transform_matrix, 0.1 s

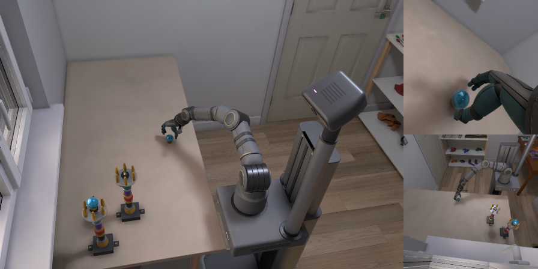R 303 -554 56, 0 0 -100, 73 -68 0, 58, tips 13 4 105, 20 75 106, 5 75 105. Base. Camera 498 839 1453, -18 -69 -70, -98 20 5
matrix: 0.680 0.733 0.002 0.303 0.733 -0.680 0.004 -0.554 0.005 -0.001 -1.000 0.056; gripper: 0.058; thumb: 0.013 0.004 0.105; index: 0.020 0.075 0.106; middle: 0.005 0.075 0.105
base: 0.000 0.000 0.000

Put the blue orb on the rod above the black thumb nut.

matrix: 0.680 0.733 0.002 0.306 0.733 -0.680 0.002 -0.556 0.003 0.000 -1.000 0.034; gripper: 0.051; thumb: 0.013 0.008 0.105; index: 0.020 0.071 0.106; middle: 0.005 0.070 0.105
